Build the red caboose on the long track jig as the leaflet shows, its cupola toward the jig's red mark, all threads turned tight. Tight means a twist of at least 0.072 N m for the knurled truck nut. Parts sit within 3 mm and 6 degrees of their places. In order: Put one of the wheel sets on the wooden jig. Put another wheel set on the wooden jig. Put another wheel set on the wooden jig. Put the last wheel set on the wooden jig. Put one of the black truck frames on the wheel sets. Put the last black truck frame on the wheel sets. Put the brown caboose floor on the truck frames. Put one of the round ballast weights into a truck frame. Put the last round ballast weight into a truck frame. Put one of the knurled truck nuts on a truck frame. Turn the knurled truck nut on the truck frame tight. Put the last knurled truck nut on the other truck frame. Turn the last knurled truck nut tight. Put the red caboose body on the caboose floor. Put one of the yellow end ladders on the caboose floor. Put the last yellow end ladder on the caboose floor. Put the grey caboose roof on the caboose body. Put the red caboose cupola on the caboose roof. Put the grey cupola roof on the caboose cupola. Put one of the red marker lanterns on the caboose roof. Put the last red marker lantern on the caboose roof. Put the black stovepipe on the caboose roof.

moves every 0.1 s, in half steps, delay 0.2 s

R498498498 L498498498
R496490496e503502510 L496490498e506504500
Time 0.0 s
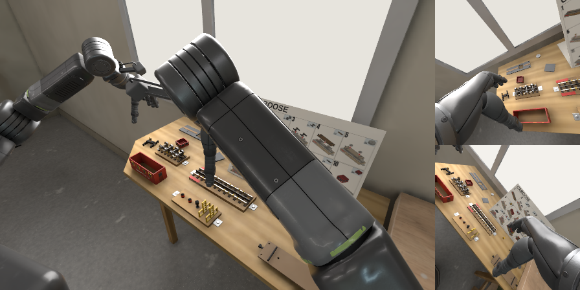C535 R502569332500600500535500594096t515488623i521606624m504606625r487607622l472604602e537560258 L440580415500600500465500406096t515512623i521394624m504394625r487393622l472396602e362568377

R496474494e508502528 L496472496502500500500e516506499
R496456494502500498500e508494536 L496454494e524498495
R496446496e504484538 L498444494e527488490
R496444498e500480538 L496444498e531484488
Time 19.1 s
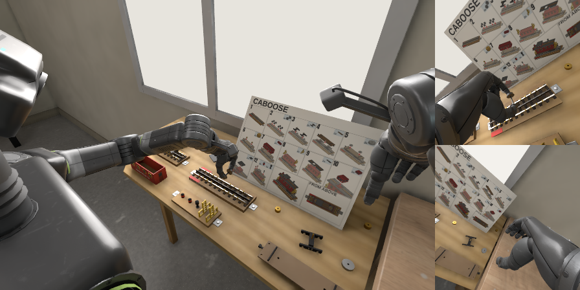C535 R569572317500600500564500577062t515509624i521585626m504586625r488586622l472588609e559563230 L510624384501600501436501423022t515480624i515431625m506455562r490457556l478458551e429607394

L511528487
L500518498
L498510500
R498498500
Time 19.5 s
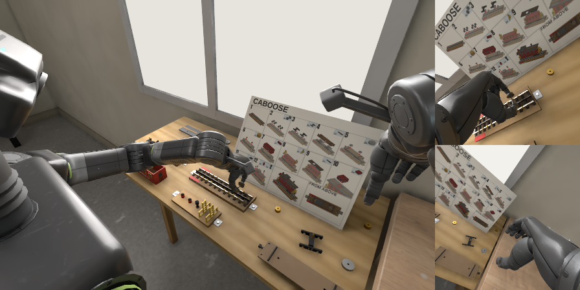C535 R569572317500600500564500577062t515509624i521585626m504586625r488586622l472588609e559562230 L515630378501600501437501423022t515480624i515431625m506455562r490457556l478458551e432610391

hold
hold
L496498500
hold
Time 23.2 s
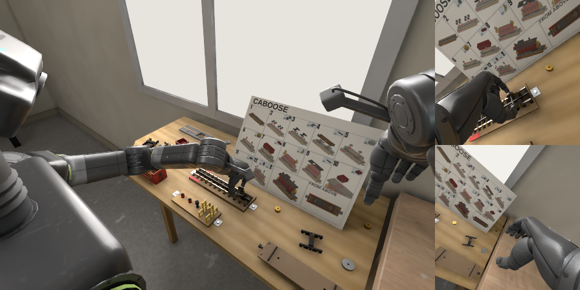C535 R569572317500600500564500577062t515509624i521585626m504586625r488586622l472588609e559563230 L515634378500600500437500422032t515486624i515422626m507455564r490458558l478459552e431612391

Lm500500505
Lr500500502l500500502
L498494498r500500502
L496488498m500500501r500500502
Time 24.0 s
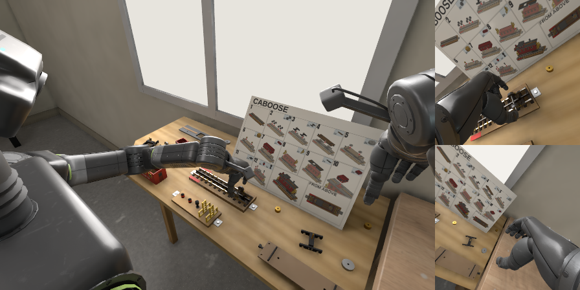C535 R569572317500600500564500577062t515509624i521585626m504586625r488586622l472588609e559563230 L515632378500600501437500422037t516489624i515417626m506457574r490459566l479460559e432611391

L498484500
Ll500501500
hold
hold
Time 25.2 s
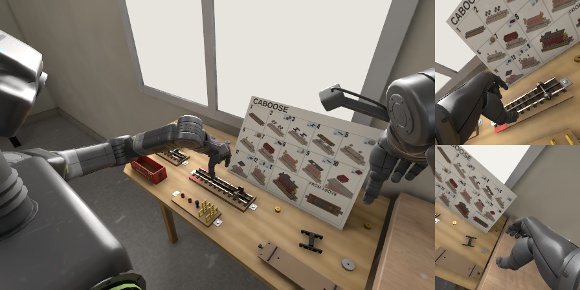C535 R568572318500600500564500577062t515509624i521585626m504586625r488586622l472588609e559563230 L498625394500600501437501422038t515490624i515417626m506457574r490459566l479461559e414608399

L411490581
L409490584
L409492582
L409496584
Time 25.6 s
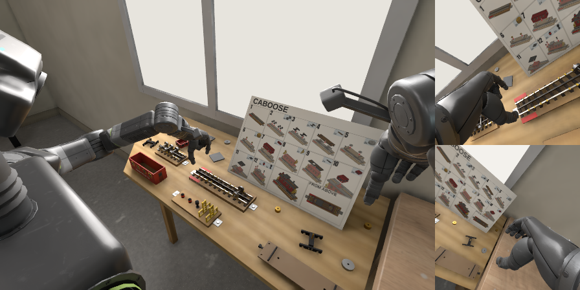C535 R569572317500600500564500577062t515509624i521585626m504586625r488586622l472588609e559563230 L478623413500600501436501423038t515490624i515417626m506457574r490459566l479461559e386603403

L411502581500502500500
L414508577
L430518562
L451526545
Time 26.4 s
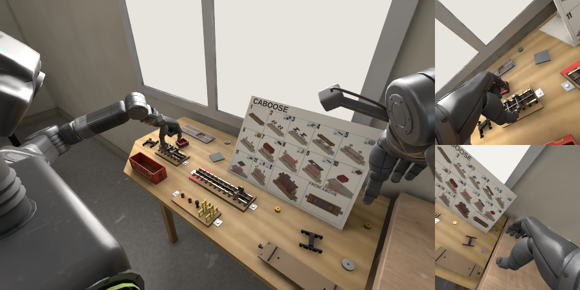C535 R568572317500600500564500577062t515509624i521585626m504586625r488586622l472588609e559563230 L451627438500600500436500423038t515490624i515417626m506457574r490459566l479461559e361598397

hold
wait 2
L502498498
hold
L502500498
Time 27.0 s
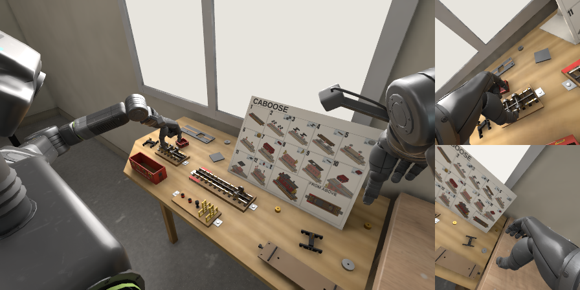C535 R568572317500600500564500577062t515509624i521585626m504586625r488586622l472588609e559563230 L451628438500600501436501423038t515490624i515417626m506457574r490459566l479461559e362598397

hold
hold
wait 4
L498508500
L500518500500502500500
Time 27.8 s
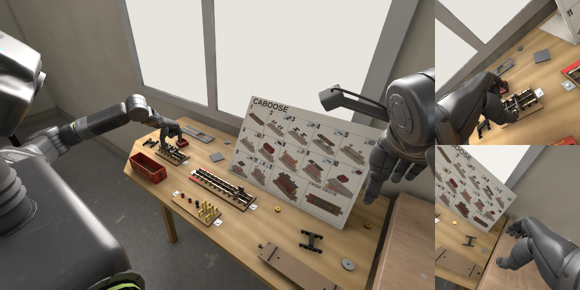C535 R568572317500600500564500577062t515509624i521585626m504586625r488586622l472588609e559563230 L452628438500600501436501423038t515490624i515417626m506457574r490459566l479461559e362598397

L500526500
L500526500t500497500i500502500
L498520500t500495500i500505500
L500510500
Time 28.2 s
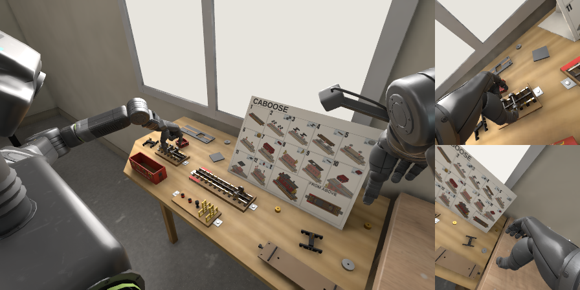C535 R568572317500600500564500577062t515509624i521585626m504586625r488586622l472588609e559563230 L452632438500600500435500424038t515490624i515417626m506457574r490459566l479461559e362599397

Lt500496500i500505500
L500500498t500496500i500505500
Li500505500
Lt500496500i500505500
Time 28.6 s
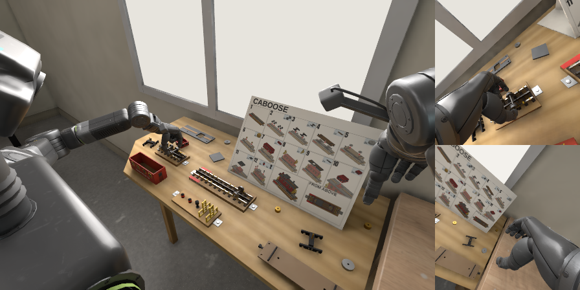C535 R568572317500600500564500577062t515509624i521585626m504586625r488586622l472588609e559563230 L452635438500600500435500424030t515485624i515422626m506457574r490459566l479461559e361600397

Lt500496500i500501500
Lt500499500i500503500
Lt500495499i501507498m500500499r500500499l500499499
Lt500494499i501509498m500500497r500500497l501499498
Lt500493499i501509499l501500497
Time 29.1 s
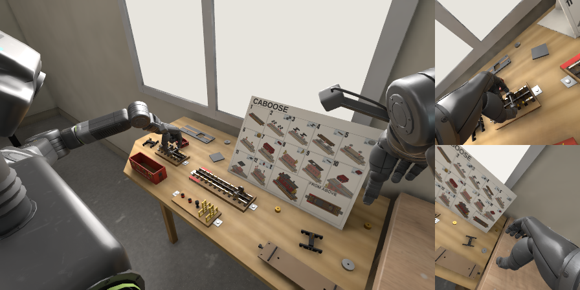C535 R568572317500600500564500577062t515509624i521585626m504586625r488586622l472588609e559563230 L452635438500600500435500424026t515482624i515426626m507457574r490459566l479461559e361600396

Lt500493499i500507499m500500497r500500497l501500497
Lt500492499i500508499m500500497r500500497
Lt501490498i501510498m500500497r500500497l500500498
Lt501489498i501511498m500500497r500500497l500500498
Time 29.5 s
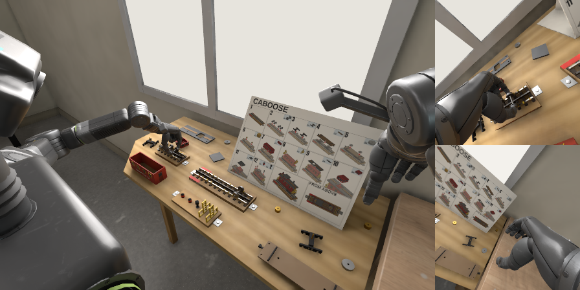C535 R568572317500600500564500577062t515509624i521585626m504586625r488586622l472588609e559563230 L452634438500600501435501424022t515480624i515430625m507457571r490460563l479461556e361600396

Lm500500497r500500497l500499498
L498500500
Lm500500497r500499497l500499498
hold
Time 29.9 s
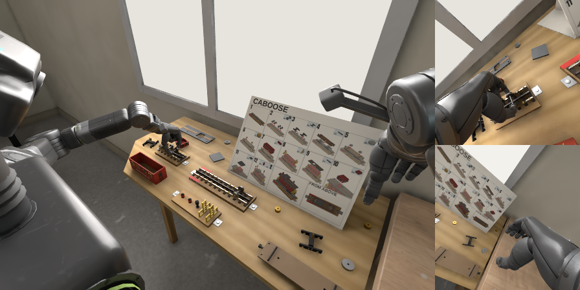C535 R568572317500600500564500577062t515509624i521585626m504586625r488586622l472588609e559563230 L452634438500600501435501424021t515479624i515430625m507456567r490460559l479460554e361600396

hold
L498494500i502511498m500499498r499499499l500499499
L498488500
L500478500
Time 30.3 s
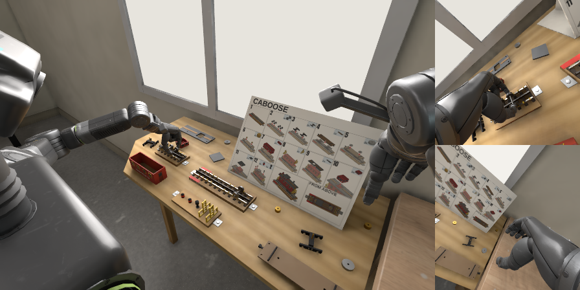C535 R568572317500600500564500577062t515509624i521585626m504586625r488586622l472588609e559563230 L452634438500600501435500424021t515479624i515430625m507456564r490459557l478459552e361600396

L500472498m500499499r500499499
L500464498
L502462496
L517464483e517490511
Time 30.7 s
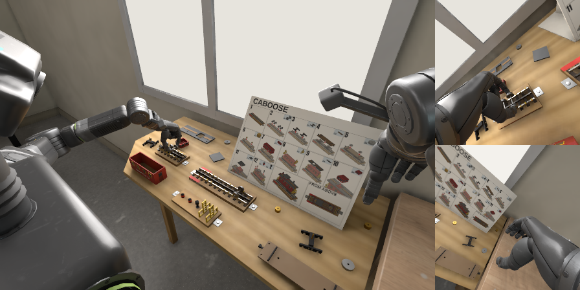C535 R568572317500600500564500577062t515509624i521585626m504586625r488586622l472588609e559563230 L451630438500600500435500424022t515479624i516430625m507455563r490458556l478458551e362599397

L536472464
L557478445
L572482432
L578486425
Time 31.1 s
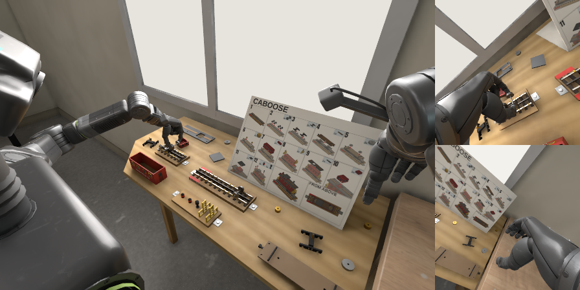C535 R568572317500600500564500577062t515509624i521585626m504586625r488586622l472588609e559563230 L456624434500600501435501424022t515479624i516430625m507455562r490457556l478458551e365598399

L580490423
L578492423
L578494423
L576496423e592510502
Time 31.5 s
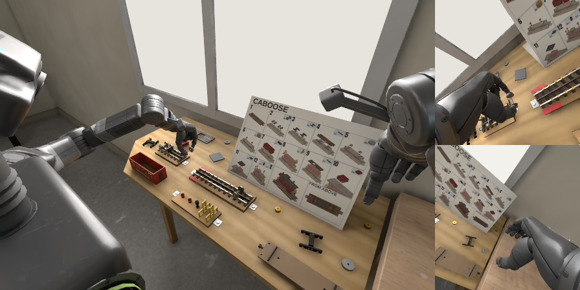C535 R568572317500600500564500577062t515509624i521585626m504586625r488586622l472588609e559563230 L474622416500600501435500424022t515479624i516430625m507455562r490457556l478458551e385603403

L578498423e594508498
L576502425502500498500
L578506425
L576510425
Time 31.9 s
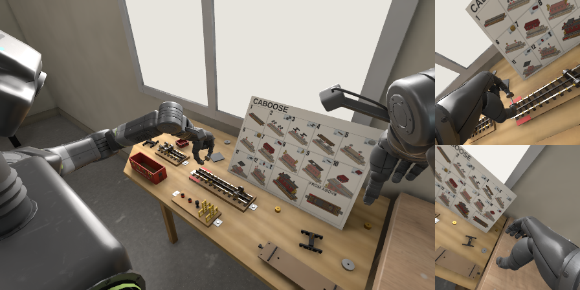C535 R569572317500600500564500577062t515509624i521585626m504586625r488586622l472588609e559563230 L491622401500600501435501424022t515479624i516430625m507455562r490457556l478458551e405606402

L572516428
L557526441
L540532458
L517532481
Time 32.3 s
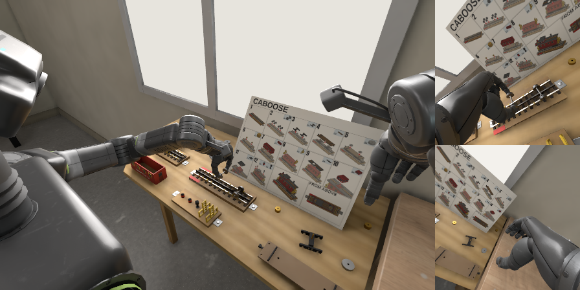C535 R569572317500600500564500577062t515509624i521585626m504586625r488586622l472588609e559563230 L506625386501600501435501424022t515479624i516430625m507455562r490457556l478458551e422609397

L504524494e500508496
L498514500e496502502
L498506500
L498502500
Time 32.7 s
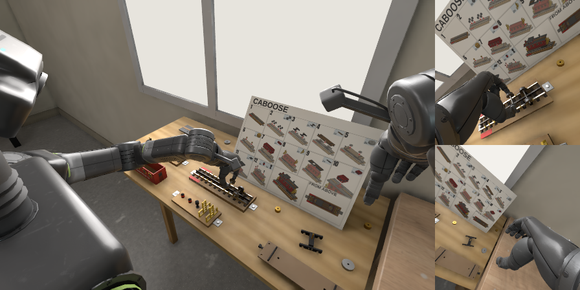C535 R568572317500600500564500577062t515509624i521585626m504586625r488586622l472588609e559563230 L508631384501600501435501424022t515479624i516430625m507455562r490457556l478458551e424611395

hold
hold
hold
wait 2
L496498502
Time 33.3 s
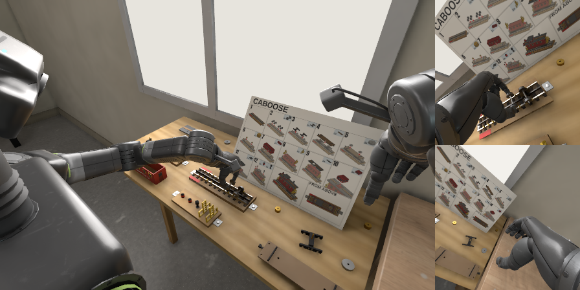C535 R569572317500600500564500577062t515509624i521585626m504586625r488586622l472588609e559563230 L508632384501600501435501424022t515479624i516430625m507455562r490457556l478458551e423611395

hold
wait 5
L496500498500494500500
L496502498500490500500
L498506500
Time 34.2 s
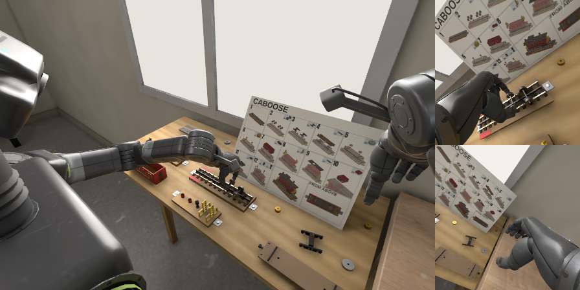C535 R569572317500600500564500577062t515509624i521585626m504586625r488586622l472588609e559563230 L508632384501600501435501424022t515479624i516430625m507455562r490457556l478458551e423611395

L498508500
L498508500
L496506500
L496504500
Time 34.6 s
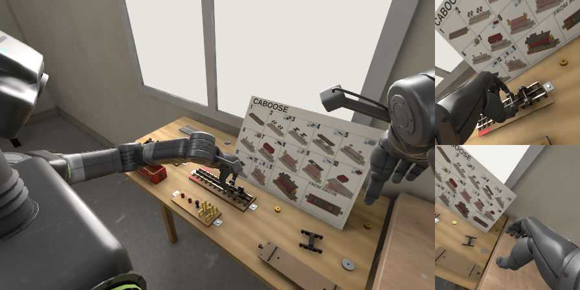C535 R569572317500600500564500577062t515509624i521585626m504586625r488586622l472588609e559563230 L508633384501600501439501421022t515479624i516430625m507455562r490457556l478458551e424612394

hold
L498500498
hold
hold
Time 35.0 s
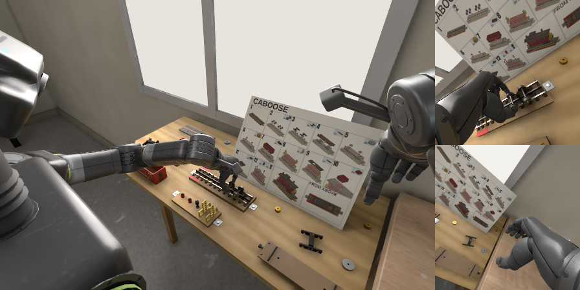C535 R569572317500600500564500577062t515509624i521585626m504586625r488586622l472588609e559563230 L508634384501600501439501421022t515479624i516430625m507455562r490457556l478458551e423612394

hold
Lt503490499i501512497
hold
hold
Lt501495499i501506499
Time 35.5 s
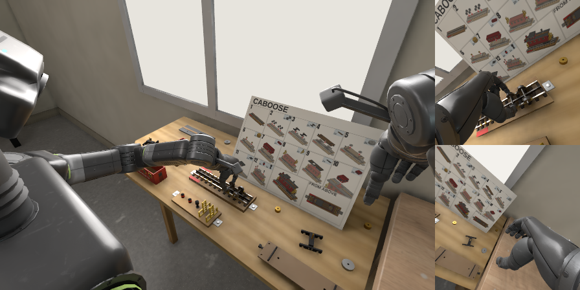C535 R569572317500600500564500577062t515509624i521585626m504586625r488586622l472588609e559563230 L508634384501600501439501421022t515479624i516430625m507455562r490457556l478458551e424612394

Lt499500499i501500500
Lt499501500i500499500
Lt500502500i500498500
Lt500502500i500498500
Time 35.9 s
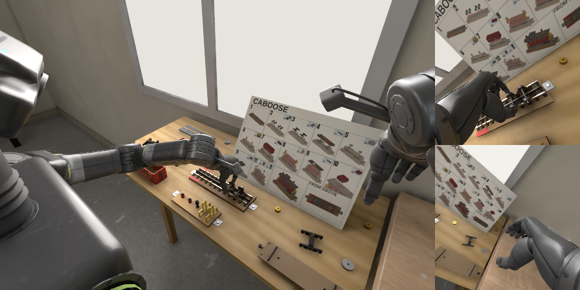C535 R569572317500600500564500577062t515509624i521585626m504586625r488586622l472588609e559563230 L508634384501600501438501421023t515480624i516429625m507455562r490457556l478458551e424612394

Lt500503500i500498500
Lt500508500i500490500m500501504r500500503l500501501
Li499488500m500502507r500501504l501502505
Li499492500m500501508r500502507l500501504
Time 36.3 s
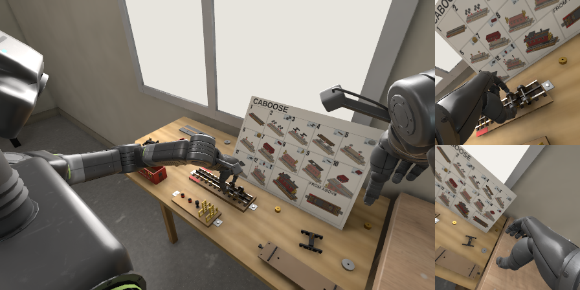C535 R569572317500600500564500577062t515509624i521585626m504586625r488586622l472588609e559563230 L508634384501600501438501421027t515482624i516426625m507455562r490457556l478458551e423612394

Li500498500m500501507l500501503
Li500502500m500500505r500500503l500500502
Lr500500502
L496494500i500501500r500500502l501500502
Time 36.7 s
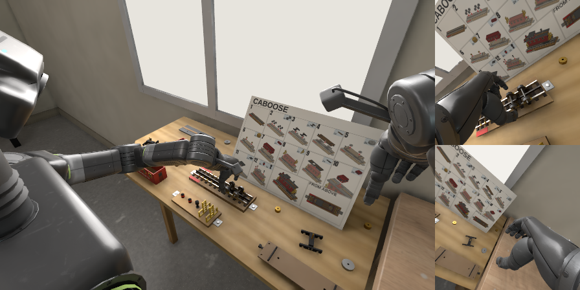C535 R569572317500600500564500577062t515509624i521585626m504586625r488586622l472588609e559563230 L508634384501600501438501421037t515489624i515416625m507456571r490459562l478460555e423612394

L496488500r500500502
L496480500r500500502l500500502
L498472498m500500501
L498472498
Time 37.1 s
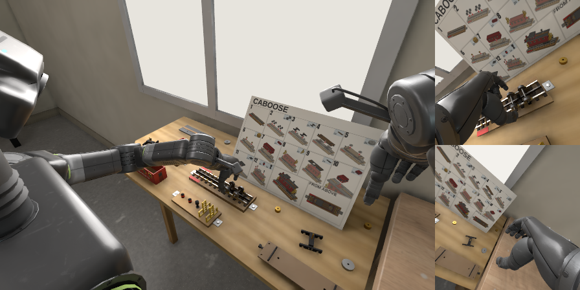C535 R569572317500600500564500577062t515509624i521585626m504586625r488586622l472588609e559563230 L508633384501600501439501421037t515489624i515418626m507456574r490459565l479460558e424612394

L498476500
L498484500
Ll501501501
hold
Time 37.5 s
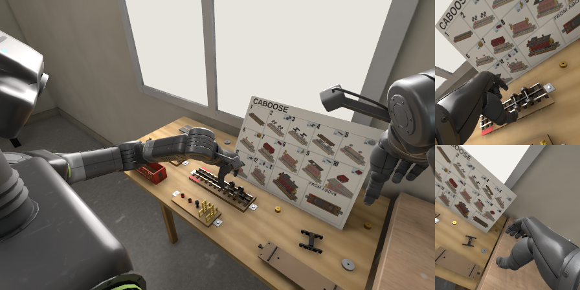C535 R569572317500600500564500577062t515509624i521585626m504586625r488586622l472588609e559563230 L508629384501600501439501421037t515489624i515418626m507457574r490459566l478460559e425610395

hold
L477494519t500501500i500499500
L452490541
L430486564e422490529
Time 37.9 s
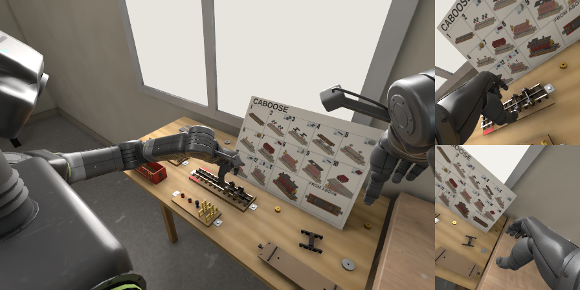C535 R569572317500600500564500577062t515509624i521585626m504586625r488586622l472588609e559563230 L507628385501600501438501421037t515489624i515418626m507457574r490459566l479461560e424610395

L416484575498502500500e404484530
L411484581e395482526
L411486581
L411488581
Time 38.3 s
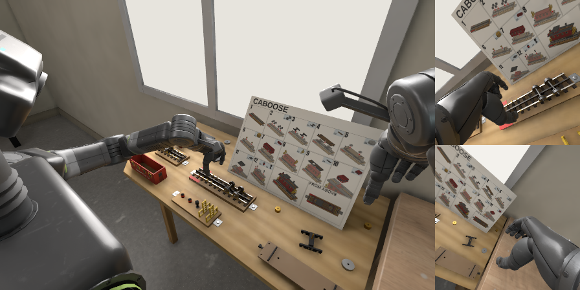C535 R568572317500600500564500577062t515509624i521585626m504586625r488586622l472588609e559563230 L491625400501600501438501422038t515490624i515417625m507457574r490459566l479461560e405607401

L411486581500502500500
L411488581
L411490581
L411494581
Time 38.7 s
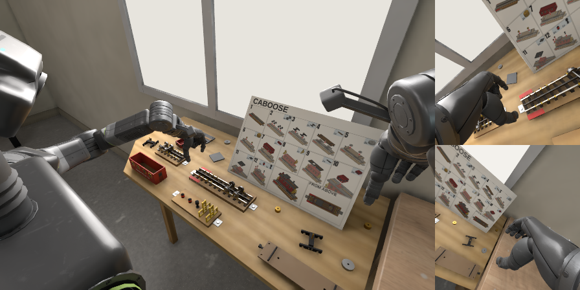C535 R569572317500600500564500577062t515509624i521585626m504586625r488586622l472588609e559563230 L473623417501600501437501422038t515490624i515417625m507457574r490459566l479461560e384603402

L411496583500502502500
L413502581e421464483
L416508577
L430518562
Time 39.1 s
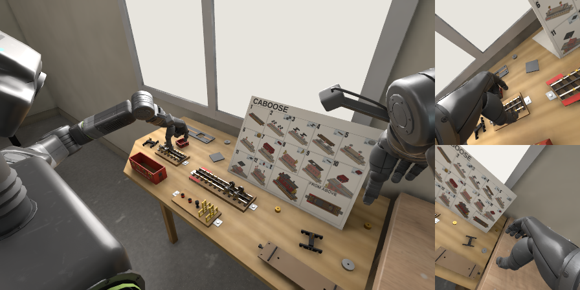C535 R568572317500600500564500577062t515509624i521585626m504586625r488586622l472588609e559563230 L455622434500600500436500423038t515490624i515417625m507457574r490459566l479461560e366597400

L451526545
L475524524
L492516506
hold
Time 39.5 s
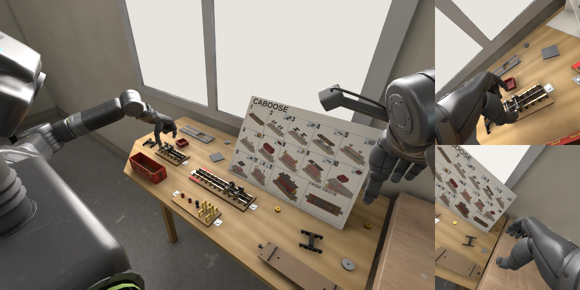C535 R568572317500600500564500577062t515509624i521585626m504586625r488586622l472588609e559563230 L445627444500600500436500423038t515490624i515417625m507457574r490459566l479461560e357595396

hold
hold
hold
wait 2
L502500498
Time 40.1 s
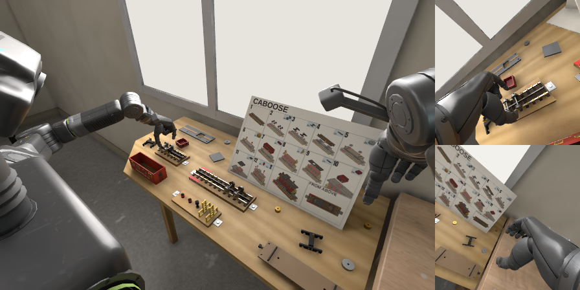C535 R568572317500600500564500577062t515509624i521585626m504586625r488586622l472588609e559563230 L445628444500600500436500423038t515490624i515417625m507457574r490459566l479461560e357595396

hold
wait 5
L500508500500502500500
L500518500
L500526500
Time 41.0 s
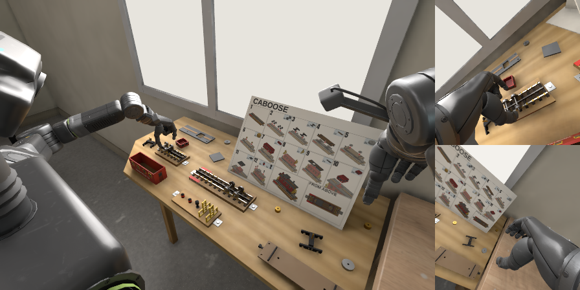C535 R568572317500600500564500577062t515509624i521585626m504586625r488586622l472588609e559563230 L445629444500600500436500423038t515490624i515417625m507457574r490459566l479461560e357595396

L500524500500502498500t500497500i500503500
L500518498t500494500i500505500
L498510498500500500500
Lt500496500i500505500
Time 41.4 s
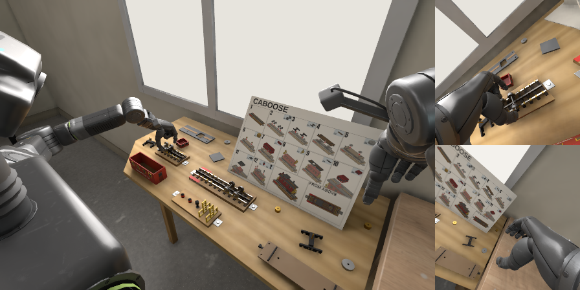C535 R568572317500600500564500577062t515509624i521585626m504586625r488586622l472588609e559563230 L445634444500600500435500424035t515488624i515419626m507457574r490459566l479461560e357596395

L500500500t500496500i500505500
Li500505500
Lt500496500i500506500
Lt500496500i500501500
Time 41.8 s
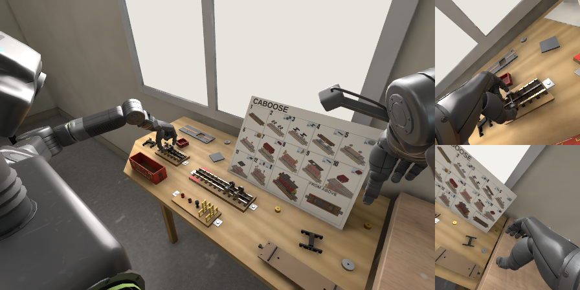C535 R568572317500600500564500577062t515509624i521585626m504586625r488586622l472588609e559563230 L445635444500600500435500424027t515483624i515425626m507457574r490459566l479461560e357597395

Lt501497500i501504499m500500499
Lt501495499i501507498m500500497r500500498l500499498
Li501507499r500500497l500500497
Lt501493499i501508499m500500497
Lt501492499i501508499m500500497r500500497l501500497
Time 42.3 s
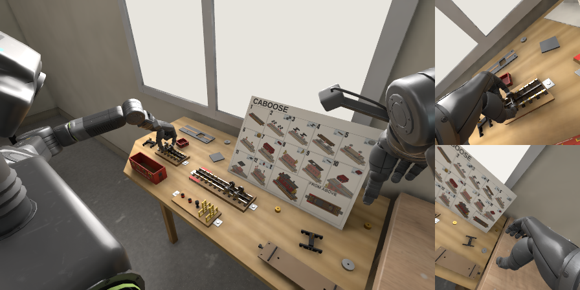C535 R568572317500600500564500577062t515509624i521585626m504586625r488586622l472588609e559563230 L445635444500600500435500424022t515480624i516429625m507456573r490459565l479461559e357597395

Lt501490499i501510498m500500497r500500497
Lt501489498i501511498m500500497l501499498
Lm500500497r500500497l500499498
Lm500500497l500500498
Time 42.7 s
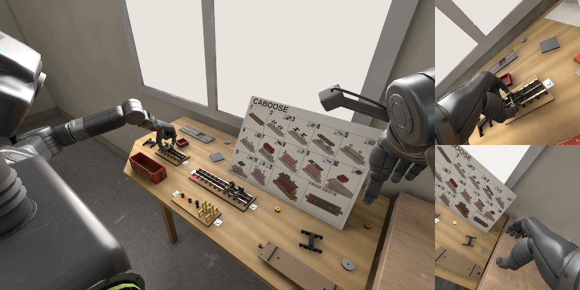C535 R568572317500600500564500577062t515509624i521585626m504586625r488586622l472588609e559563230 L445634444500600500435500424021t515479624i516429625m507456569r490459562l479461555e357597395

Lm500500497r500499497l500500498
hold
Lm500499497r500499498l500499498
hold
Lr500499498
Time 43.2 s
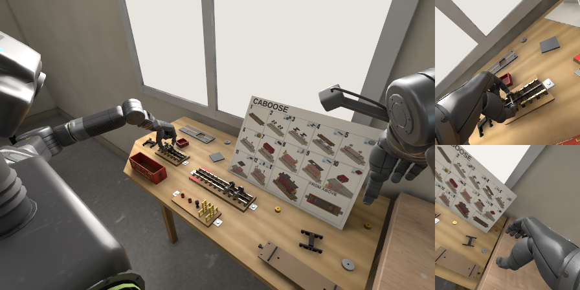C535 R568572317500600500564500577062t515509624i521585626m504586625r488586622l472588609e559563230 L445634444500600500435500424021t515479624i516430625m507456565r490459558l479460553e357597395

L500496498
L500492498
L500484500
L500474500
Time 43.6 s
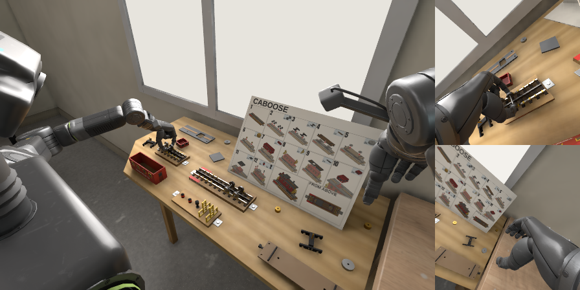C535 R568572317500600500564500577062t515509624i521585626m504586625r488586622l472588609e559563230 L445634444500600500435500424021t515479624i516429625m507455563r490458556l478459551e357597395

L500468500
L500462498
L507462490
L525466474
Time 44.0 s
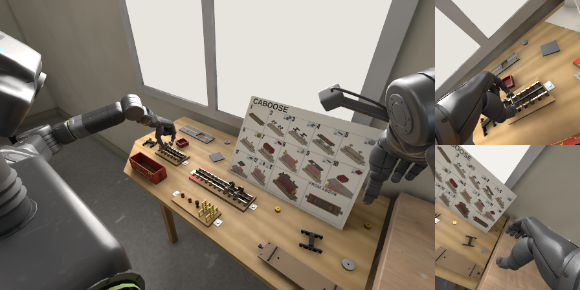C535 R568572317500600500564500577062t515509624i521585626m504586625r488586622l472588609e559563230 L445628444500600500435500424021t515479624i516430625m507455563r490458556l478459551e357595396

L545474455
L564480438498498502500
L576484427
L580488423
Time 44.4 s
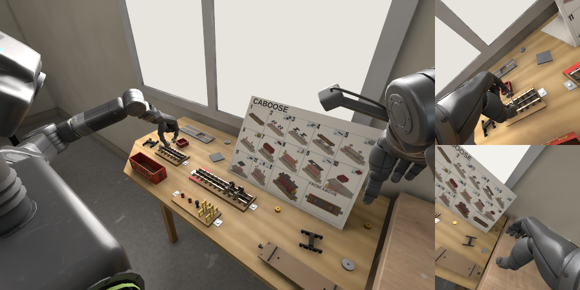C535 R568572317500600500564500577062t515509624i521585626m504586625r488586622l472588609e559563230 L451623437500600500435500424021t515479624i516430625m507455563r490458556l478459551e361596398

L578492423498498500500
L578494423e585516515
L578498423498498502500e589514513
L578502423e595514506
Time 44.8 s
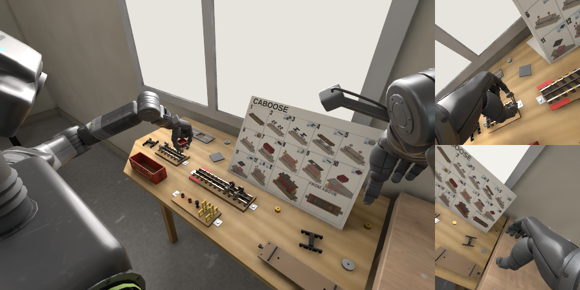C535 R568572317500600500564500577062t515509624i521585626m504586625r488586622l472588609e559563230 L470621420499600499437499423021t515479624i516430625m507455563r490458556l478459551e381602403

L577508421e596518500
L576514423498500500500e594518492
L566524434
L549530451498498500500
